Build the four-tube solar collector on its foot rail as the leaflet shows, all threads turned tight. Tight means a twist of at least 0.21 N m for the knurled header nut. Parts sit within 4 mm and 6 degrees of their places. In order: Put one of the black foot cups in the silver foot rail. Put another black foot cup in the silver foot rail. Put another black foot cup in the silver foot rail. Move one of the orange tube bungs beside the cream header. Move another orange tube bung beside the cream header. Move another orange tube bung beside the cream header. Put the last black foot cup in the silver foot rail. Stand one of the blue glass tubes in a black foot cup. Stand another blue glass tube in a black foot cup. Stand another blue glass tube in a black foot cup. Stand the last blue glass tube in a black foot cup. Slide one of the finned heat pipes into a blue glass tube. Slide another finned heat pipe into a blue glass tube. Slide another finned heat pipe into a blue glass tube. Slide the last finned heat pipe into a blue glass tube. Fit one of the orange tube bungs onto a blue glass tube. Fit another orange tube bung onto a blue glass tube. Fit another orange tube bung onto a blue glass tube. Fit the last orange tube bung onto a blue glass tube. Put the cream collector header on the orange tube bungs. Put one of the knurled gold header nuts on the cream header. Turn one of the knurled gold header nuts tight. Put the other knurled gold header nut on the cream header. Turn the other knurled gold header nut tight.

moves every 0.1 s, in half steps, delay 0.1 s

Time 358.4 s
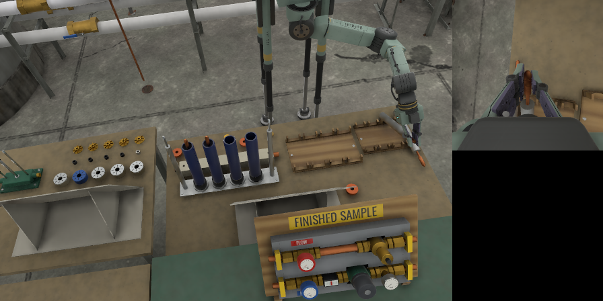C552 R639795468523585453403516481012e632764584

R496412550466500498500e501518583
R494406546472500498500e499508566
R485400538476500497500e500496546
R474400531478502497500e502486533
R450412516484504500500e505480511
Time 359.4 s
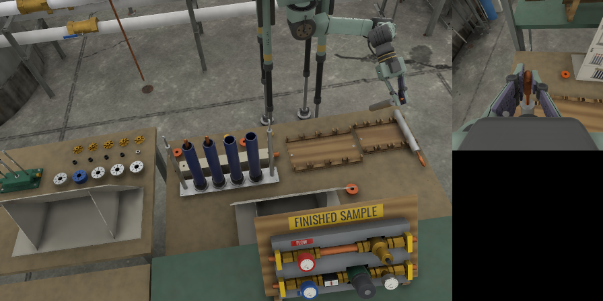C552 R618752481521559422402509480012e634762601

R403444487492508503500e503460448
R403444487494508503500e501456444
R403446487494508503500e498456439
R401446487494508503500e493452432
R401446487494508503500e489452430
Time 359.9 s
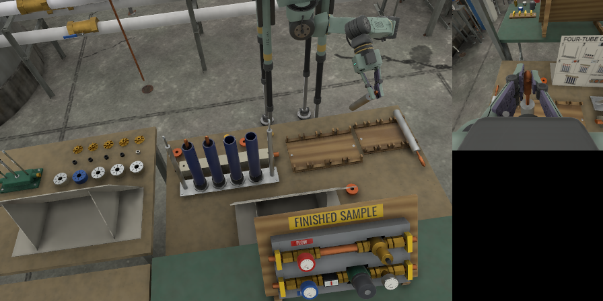C552 R593737478515554417401505485012e634751586

R403446487494510503500e485448431
R401444487494510503500e481448431
R403446487496510503500e473442430
R403448485496510503500e467444429
R403446485496510503500e461446428
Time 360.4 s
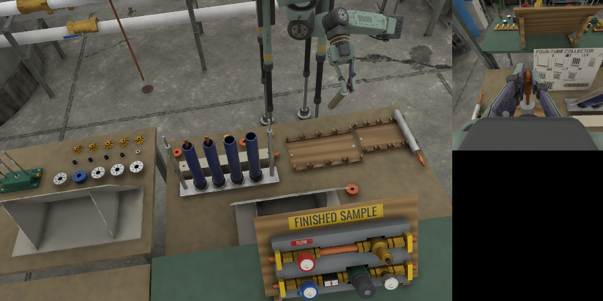C552 R567723474507550413400501492012e630737568

R405446488496510503500e458446434
R401446487494510503500e454444437
R403448487494508503500e451446441
R403448487494510503500e445450442
R401446487496510503500e441450444
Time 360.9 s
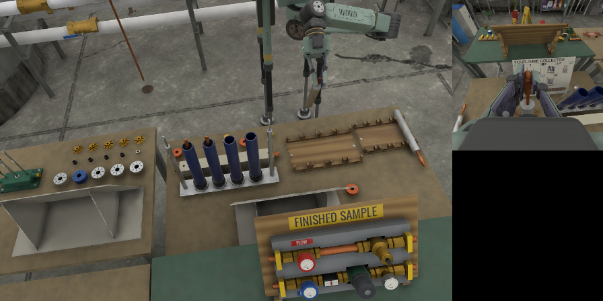C552 R541709471499546411400498500012e618722551

R403446487496510503500e438452450
R403446487496510503500e436454453
R403446487493510505500e435456459
R401448485491510505500e433464459
R399450483489512505500e425492444
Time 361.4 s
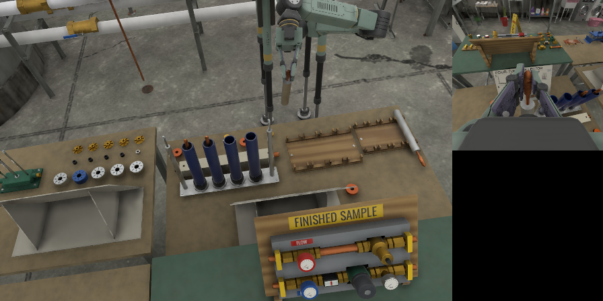C552 R516695467490542410401495509012e602710538

R398454481485514504500e424502446
R398460479481516504500e435500459
R396464478475518503500e443496470
R396468476471520504500e451502473
R398474475469522504500e457512474
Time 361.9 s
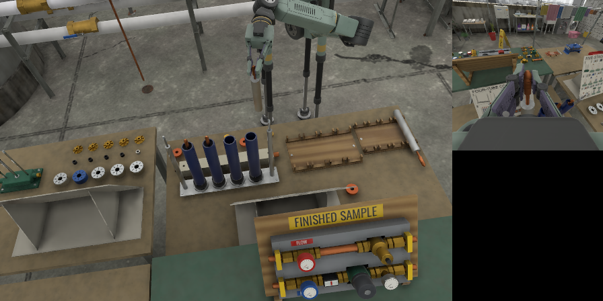C552 R489684462477528407403494522012e583707526

R403478473469522504500e459518474
R418482477471518502500
R434490483475516503500
R461506489486510502500
R479520493492506501500
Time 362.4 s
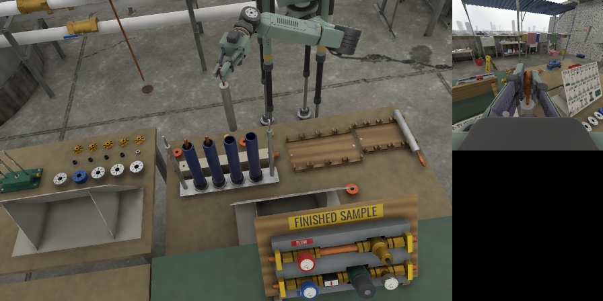C552 R466678456462503408408499538012e572711520

R494518497
hold
hold
R500500500
hold
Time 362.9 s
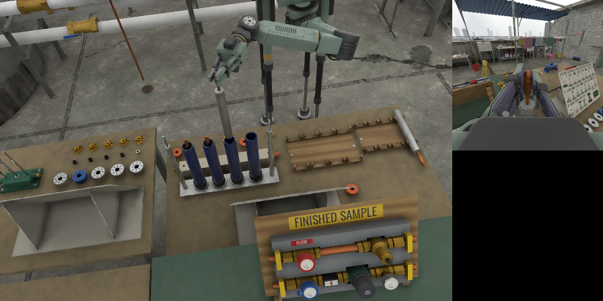C552 R463681455459500409409500541012e572714519

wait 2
R500504500
R500508500
R502512500e506502501
R502512500e506502501
R500512500e504502501
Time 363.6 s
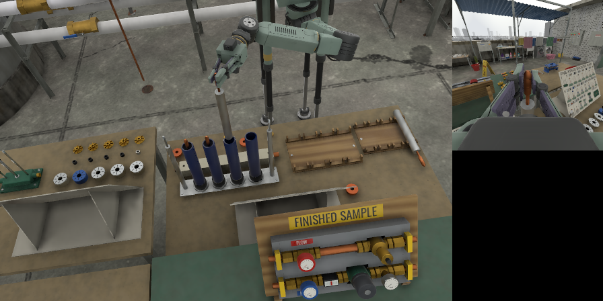C552 R463683455459500409409500541012e572715518

R500512500
R500512500
R500512500
R500512500
R500510500
